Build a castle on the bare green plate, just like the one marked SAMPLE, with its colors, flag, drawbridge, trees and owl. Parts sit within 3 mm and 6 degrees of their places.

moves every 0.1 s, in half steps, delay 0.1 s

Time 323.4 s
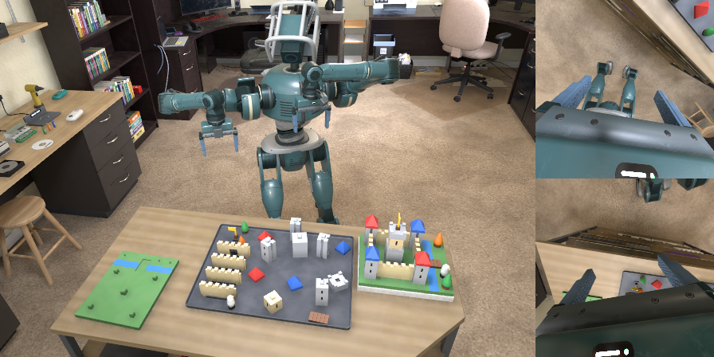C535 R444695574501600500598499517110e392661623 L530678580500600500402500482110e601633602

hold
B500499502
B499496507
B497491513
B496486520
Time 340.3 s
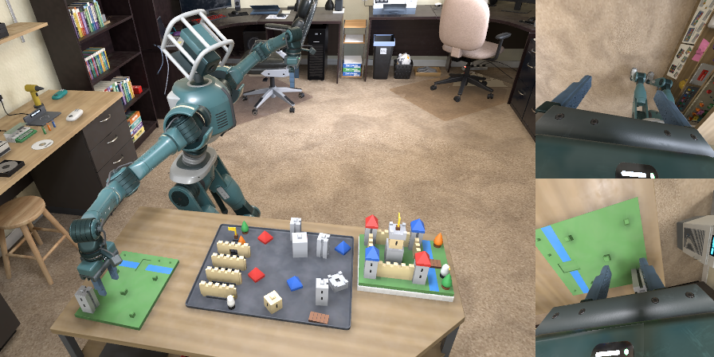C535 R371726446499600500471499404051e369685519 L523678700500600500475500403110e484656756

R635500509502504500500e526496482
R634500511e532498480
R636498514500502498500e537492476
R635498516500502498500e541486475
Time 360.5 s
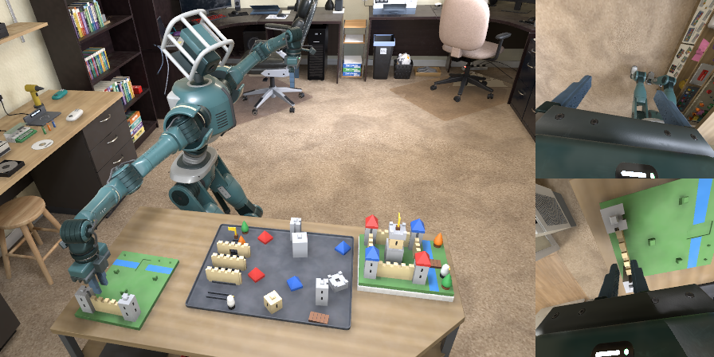C535 R364723441498600499527501596021e374679515 L523678700500600500475500403110e484656756

B543508498
B552510498
B559511498
B563512497
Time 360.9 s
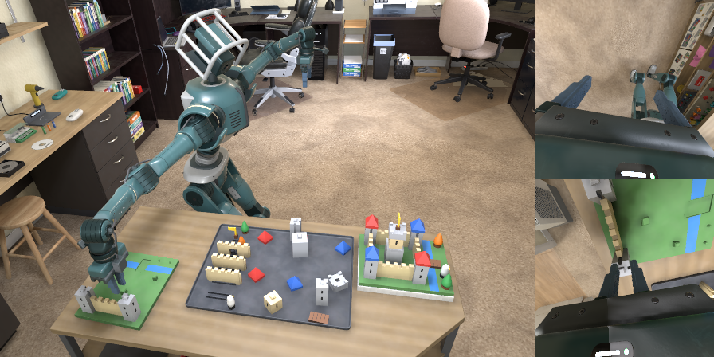C535 R379723441498600499528501596021e390679514 L540678699500600500475500403110e502656754

B564512497
B563511497
B559511498
B552510498
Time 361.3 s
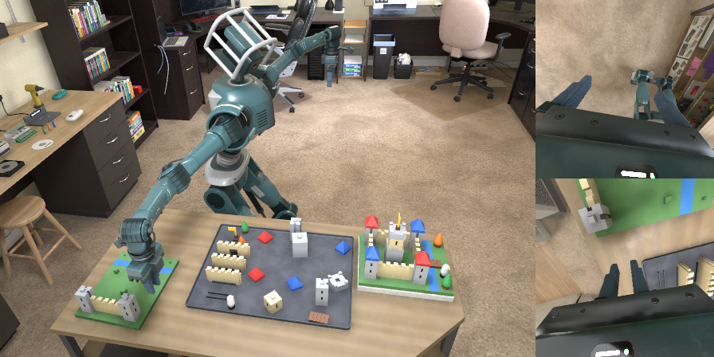C535 R405723439498600499528501596021e416679513 L568678696500600500474500403110e530656752

B543508498
B532506498
B520504499
B509501500
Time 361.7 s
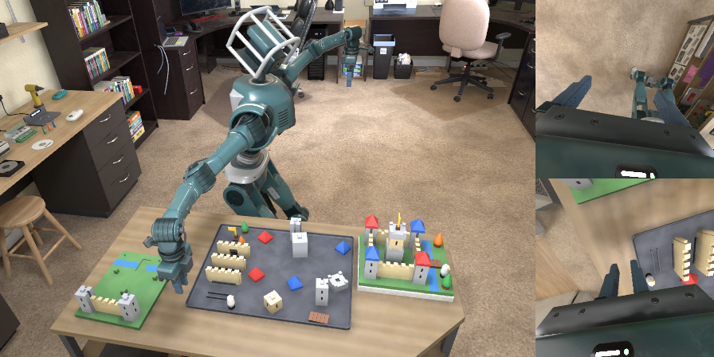C535 R424723438498600499529501596021e435679511 L588678694500600500474500404110e550656750

B510497500
B522493499
B538488499
B550485499
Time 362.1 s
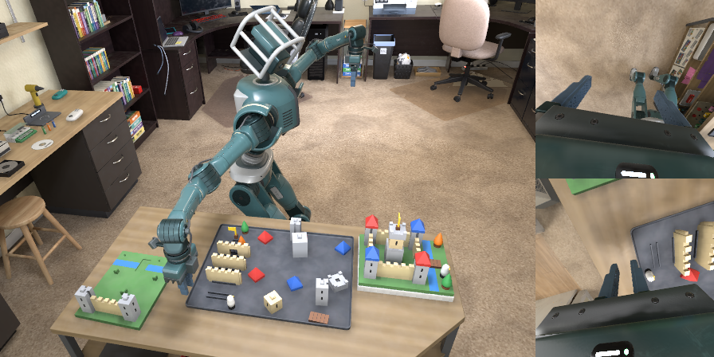C535 R428723436498600499529501596021e440679509 L592678692500600500473500404110e555656747

B555484499
B554485499
B546486499
B535490499
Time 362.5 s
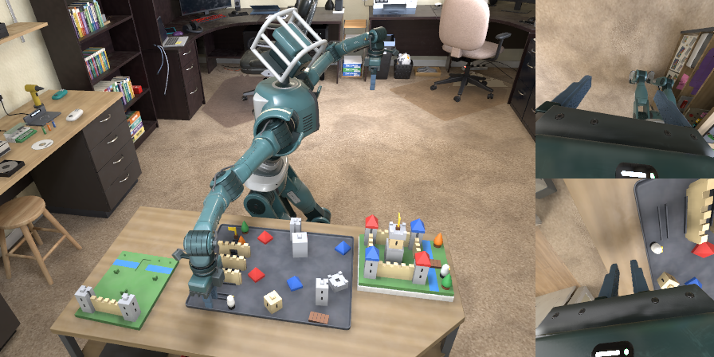C535 R447723424498600499529501596021e459679497 L613678679500600500473500404110e575656735

B519494499
hold
hold
hold
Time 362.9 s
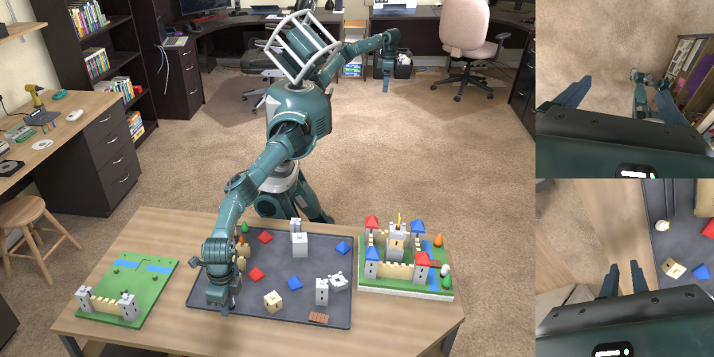C535 R456723418498600500530501595021e468679492 L622678673499600501473500404110e584656729

hold
hold
hold
hold
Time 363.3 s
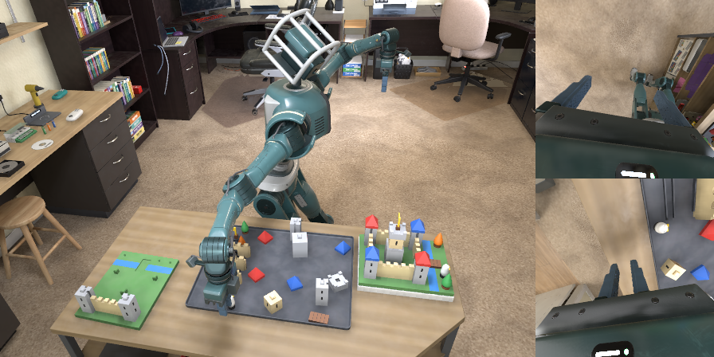C535 R455723419498600499530501595021e467679492 L621678673500600500473500404110e584656730

R500472500500500500540
R500444500500500500540
R504434499500496500540
R513446498500490498535
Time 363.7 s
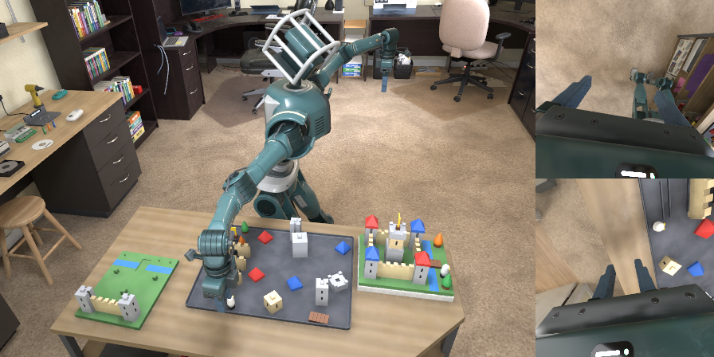C535 R455715418498600499530501596039e468676491 L621678673500600500473500404110e584656730

R534476492499476496500
R554506486500462492500
R572524485500450490500
R584530487500442488500
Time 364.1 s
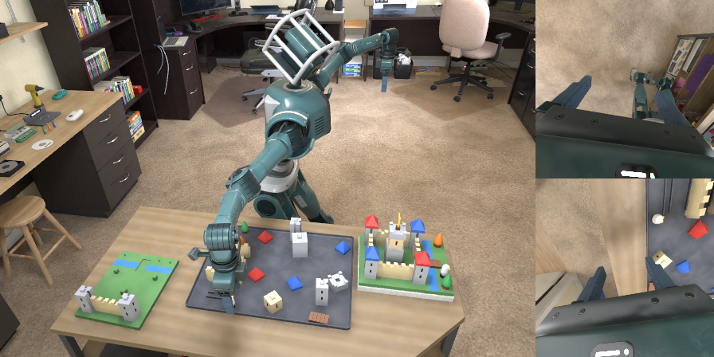C535 R464712416502600499509500600070e471673490 L621678673500600500473500404110e584656729

R591532495500438488500
R591530501503438486500
R590530509505440487500e525512488
R591532515507438487500e527510489
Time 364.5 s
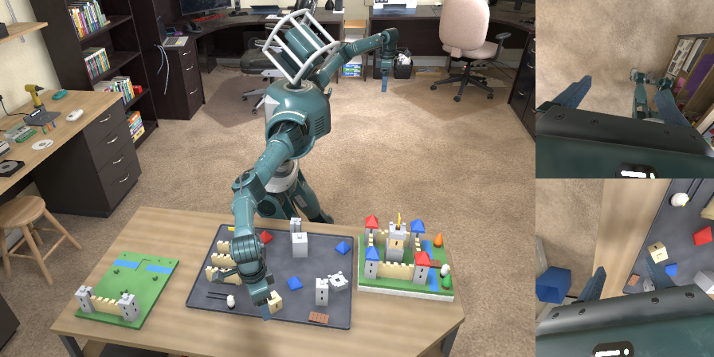C535 R482719416511599505465499594070e475675487 L621678673500600500473500404110e584656729

R592532521506438489500e522508490
R590532527508438489500
R591530536510440490500
R590530540510440492500
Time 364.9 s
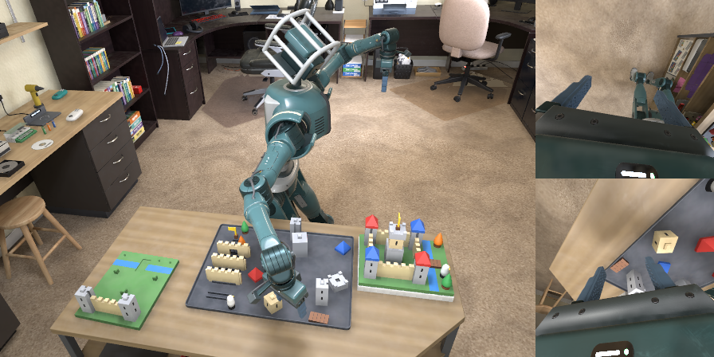C535 R502726421514598517427499569070e480677485 L621678673500600500473500404110e584656729

R582530542509444494500
R570534540509452496500
R546550527507470497500
R526566513504486499500
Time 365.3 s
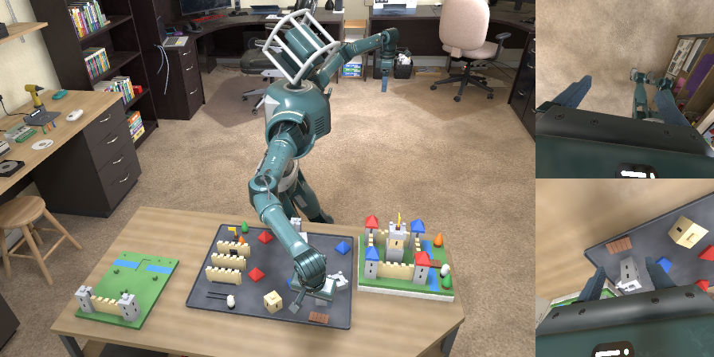C535 R518734429509596528407498537070e485675483 L621678673500600500473500404110e584656729

R509564504502496498500
R502550500
R498528500
hold
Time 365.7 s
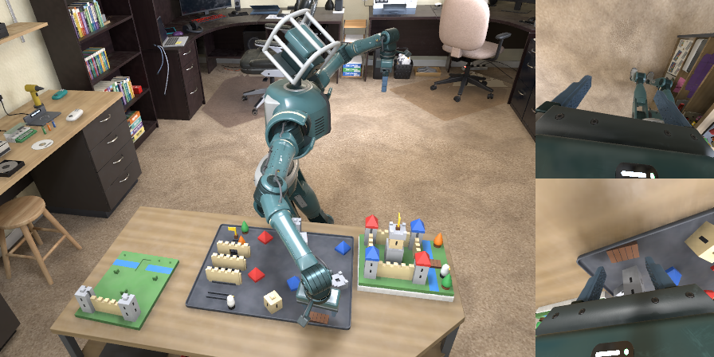C535 R520745430508595530406498533070e491674482 L621678673500600500473500404110e584656729

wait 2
R500500500
R500502500
R500510502500498500500
R498518502
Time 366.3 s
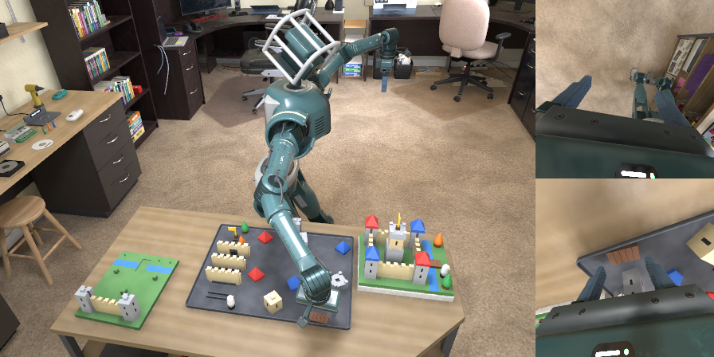C535 R520746430509595530406498533070e491674482 L621678673500600500473500404110e584656729

R498522502500498500500
R498520500500498500494
R502514500
R502508500
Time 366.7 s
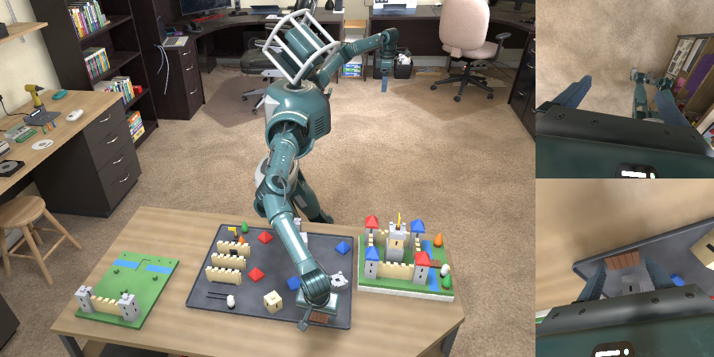C535 R519750430508595530405498532066e493674481 L621678673500600500473500404110e584656729

R500504500
hold
hold
R502500500500500500480
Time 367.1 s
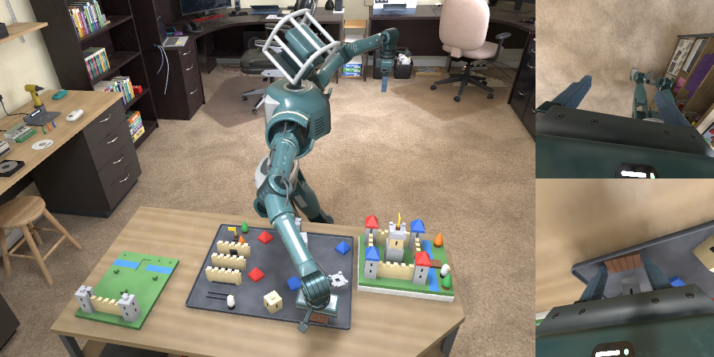C535 R519751430508595530405498532064e494674481 L621678673500600500473500404110e584656729

hold
R500500500
hold
R500496500
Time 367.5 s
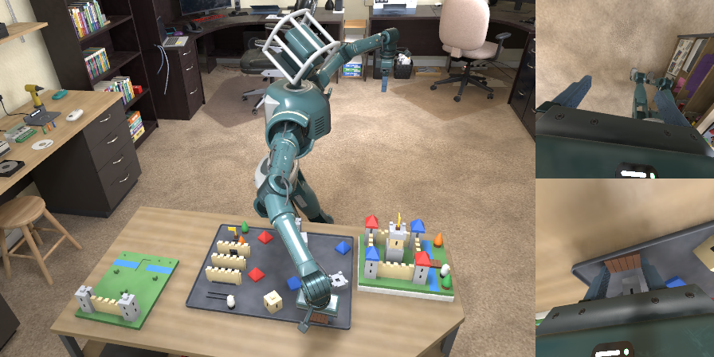C535 R520751430508595530405498532054e494674481 L621678673500600500473500404110e584656729

R500484500
R500466500
R498444502
R498428502
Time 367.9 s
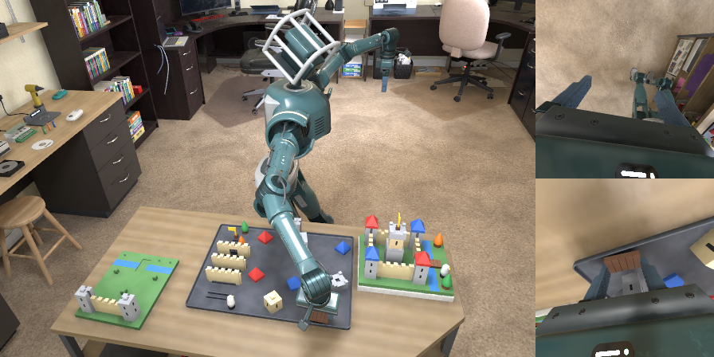C535 R520748430508595530405498532054e492674481 L621678673500600500473500404110e584656729

R498422502
R498424502
R500438502
R500454500
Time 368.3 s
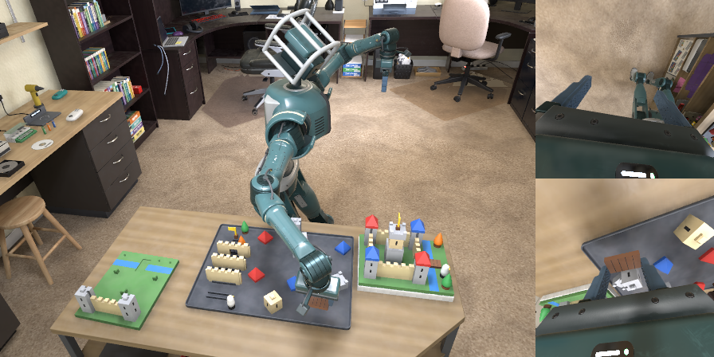C535 R519732430508595529405499532054e486674483 L621678673500600500473500404110e584656729

R500476500
hold
hold
B499500499
B497502492
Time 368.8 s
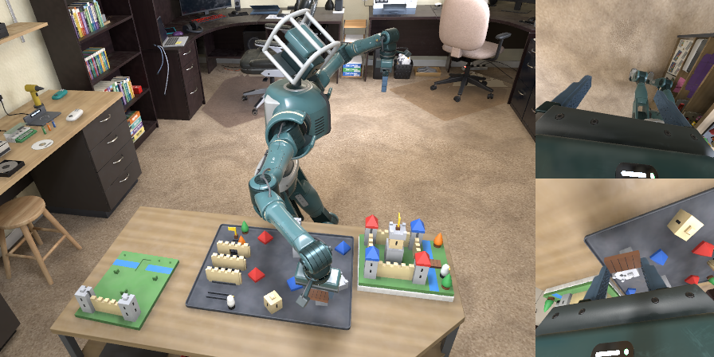C535 R519726430508595530405498532054e486674483 L621678673500600500473500404110e584656729

B494506479
B491511463
B487515448
B484517437
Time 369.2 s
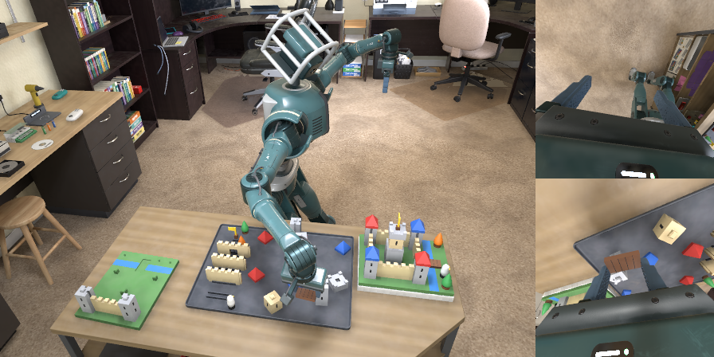C535 R508726433510595529407498537054e477674487 L623678670500600500468500405110e588656728

B482519430
B482521427
B482521427
B483519431
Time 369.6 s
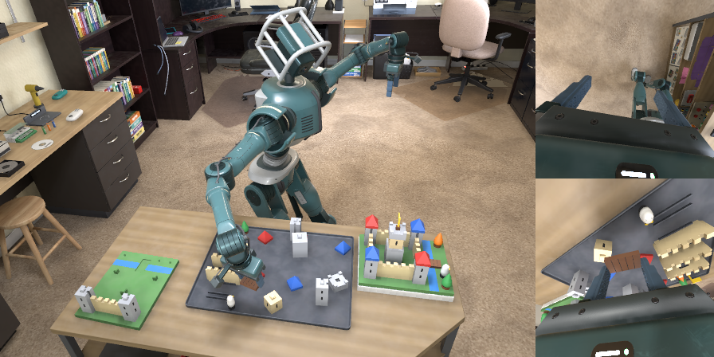C535 R467726447516595527416498555054e448674506 L627678656500600501449500414110e605656720

B484517439
B487514449
B490510462
B495506478
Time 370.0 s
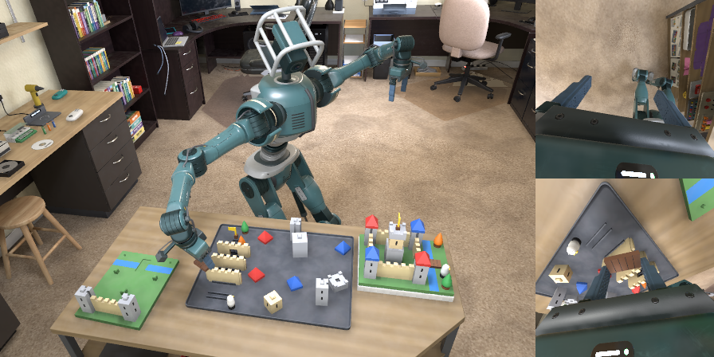C535 R433726467520595523428499569054e425674529 L628678644500600501435500424110e618656711

B498502490
B499497485
R500500500 B498491468
B497487451
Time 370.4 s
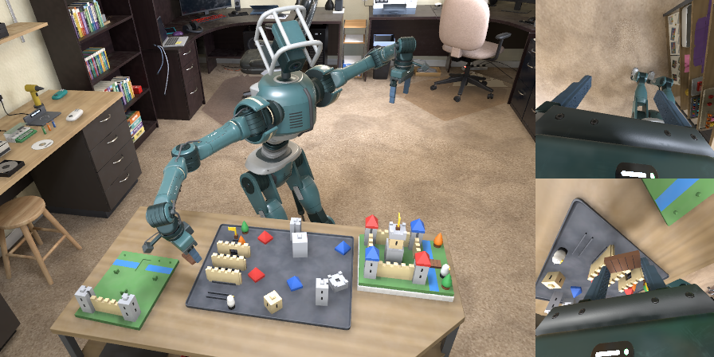C535 R424726473521595522431498573054e419674535 L629678639500600500431500428110e621656707

B496485441
B495486439
B496487445
B497491459
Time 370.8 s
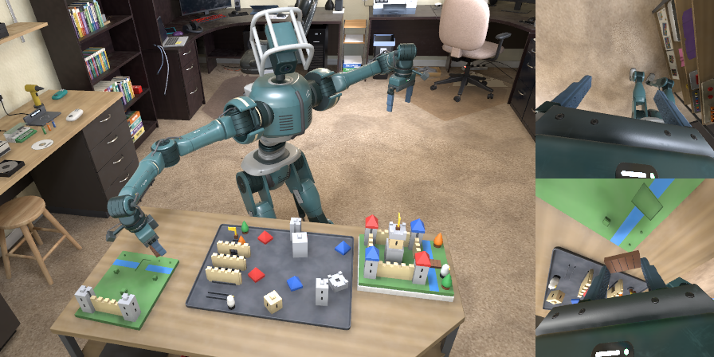C535 R393726485525595519444498583054e398674547 L621678616500600501420500440110e625656684

B499495478
B502496494
B510490501
B518483501
